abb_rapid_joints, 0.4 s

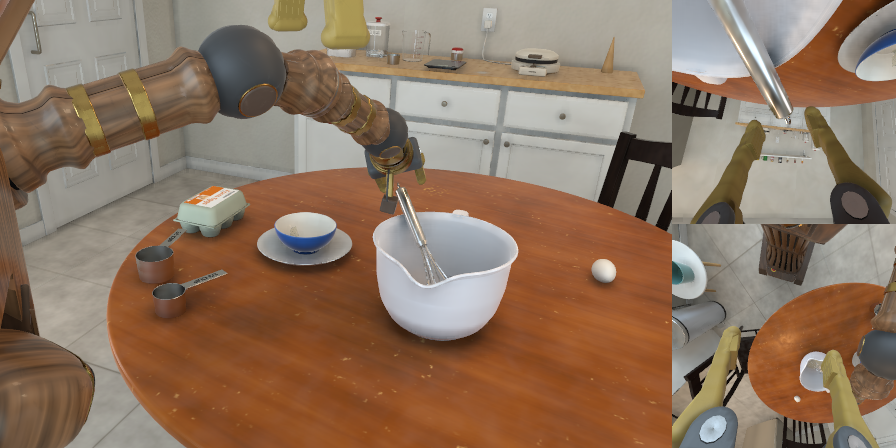R joints 149 -6 73 58 150 104 -117, 358 66 517, 0 -1 -100, 0 100 -1, 100. L joints 111 1 -34 57 -15 -17 83, 702 517 206, 52 60 -60, -85 44 -30, 51. Torso joints 377. Camera 206 -338 553, 36 84 -41, 92 -39 3
T_ROB_R: MoveAbsJ [149.0,-5.9,72.8,58.2,150.3,104.2,-117.4], vmax, fine, tool0;
T_ROB_R: g_MoveTo 100.0;
T_ROB_L: MoveAbsJ [110.7,0.6,-34.1,56.5,-15.4,-16.9,82.6], vmax, fine, tool0;
T_ROB_L: g_MoveTo 51.4;
Set_torso [376.8];

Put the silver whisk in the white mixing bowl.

T_ROB_L: MoveAbsJ [127.3,-3.7,-33.4,75.0,-15.9,-14.2,77.8], vmax, fine, tool0;
T_ROB_L: g_MoveTo 55.3;
